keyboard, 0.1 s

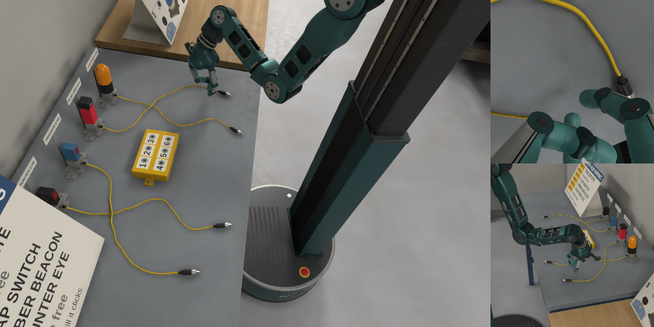R -28 808 893, 14 97 -19, 98 -12 14, 27, tips 0 30 107, 15 9 153, -15 9 152. Base. Camera 856, 10 80 59, 99 -12 0

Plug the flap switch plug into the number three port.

> d7 r1 w7 i1 e4 l3
